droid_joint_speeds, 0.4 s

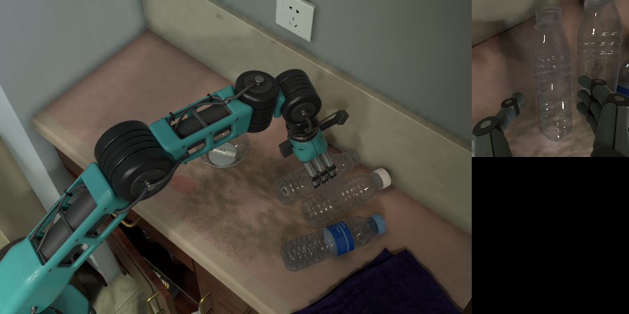R joints 61 46 55 16 68 79, 292 -589 1072, 0 -21 -98, -91 -40 9, 67, tips 0 -41 122, 19 40 123, 0 40 123, -19 40 123. Camera -350 -408 2071, 56 -2 -83, -7 -100 -2

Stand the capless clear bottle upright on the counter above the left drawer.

[-0.02, 0.23, -0.26, 0.17, 0.24, -0.14, 0.46, 0.000, 0.013, 0.000, 0.000, -0.015, 0.000, 0.000, -0.015, 0.000, 0.000, -0.015, 0.000]
